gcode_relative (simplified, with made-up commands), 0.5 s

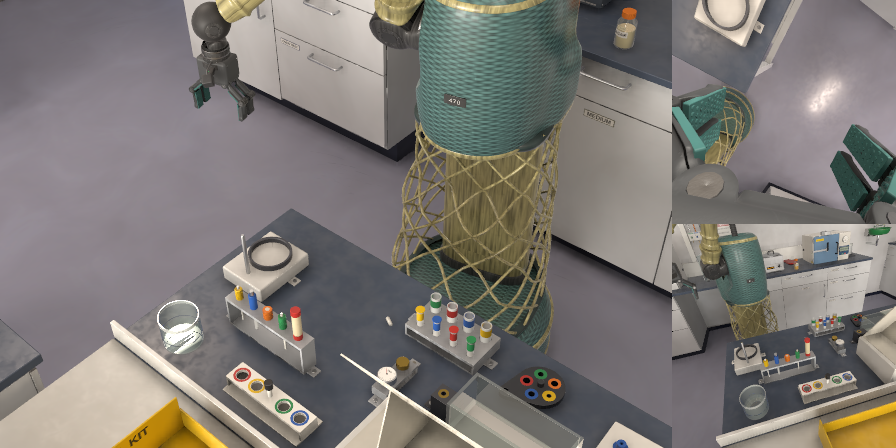R 598 -419 326, 1 0 -100, 0 -100 0, 112. Base. Camera 2012 730 1556, -64 -39 -67, -48 87 -5

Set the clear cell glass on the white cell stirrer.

G91 G1 X0.8 Y1.7 Z0.3
M100 (base) 105.2 7.4 8.2
